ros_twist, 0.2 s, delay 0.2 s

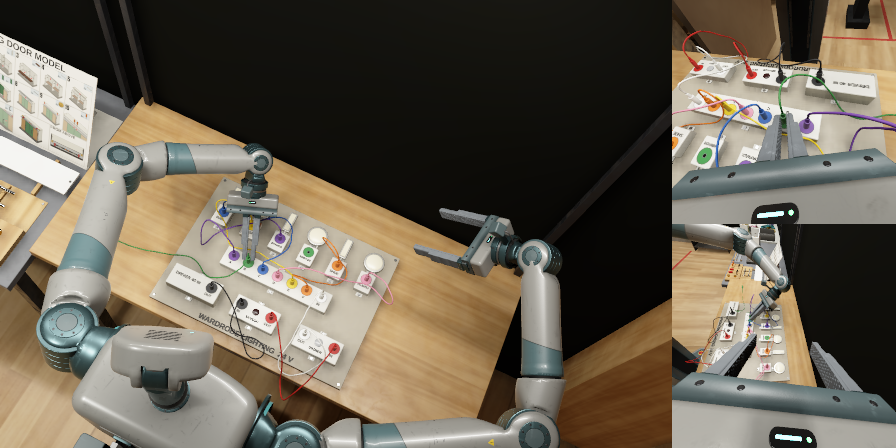R 629 -309 387, 14 80 -59, 98 -17 0, 100. L 510 91 59, -67 -27 -69, -37 93 0, 10. Base. Camera -93 -246 1751, 42 9 -90, 42 -90 11

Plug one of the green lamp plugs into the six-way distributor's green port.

right_twist: {linear: {x: 0.000, y: 0.000, z: 0.000}, angular: {x: 0.00, y: 0.00, z: 0.00}}
right_gripper: {position: 0.100}
left_twist: {linear: {x: -0.008, y: -0.002, z: 0.029}, angular: {x: 0.00, y: 0.00, z: 0.00}}
left_gripper: {position: 0.000}
cmd_vel: {linear: {x: 0.000, y: 0.000}, angular: {z: 0.00}}
